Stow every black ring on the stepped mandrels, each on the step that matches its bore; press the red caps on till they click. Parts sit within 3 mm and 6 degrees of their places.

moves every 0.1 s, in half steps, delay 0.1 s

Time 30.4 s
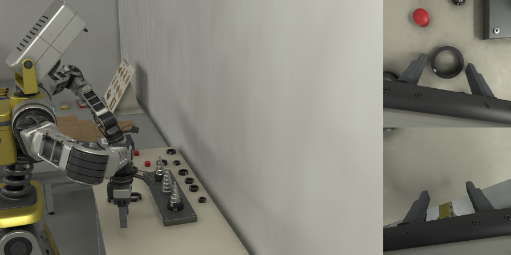C521 R453703564500600500506500400068e443626496 L443715685536593500499500400072e379631731

hold
L497504500500500500500
hold
hold
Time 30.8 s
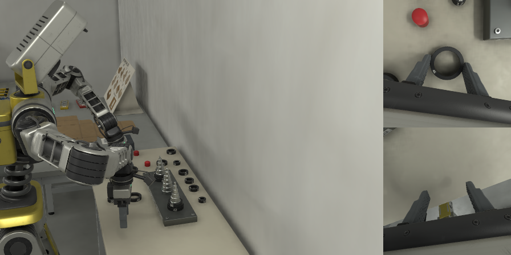C521 R452703564500600500506500400068e443626496 L443716685536593500499500400059e379631731

L498498499
L500472497
L506438492
L517414478
L527408460500502500500
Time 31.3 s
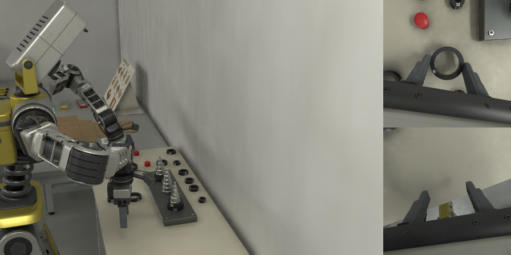C521 R452703564500600500506500400068e443626496 L443710684536593500500500400059e377629731

L540416443
L547428430e577458467
L554442421e591462455
L558454416500502500500e591468448
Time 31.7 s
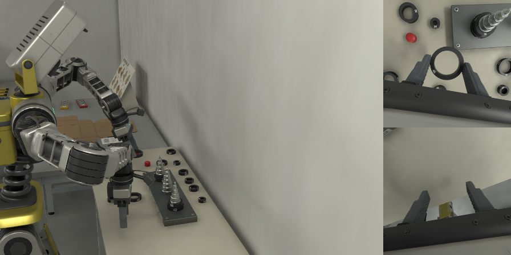C521 R452703564500600500506500400068e443626496 L452691671536593500499500400059e393619725

L560464412e590476440
L561472411e584482433
L562478409498502499500e578490428
L562484409e572494424
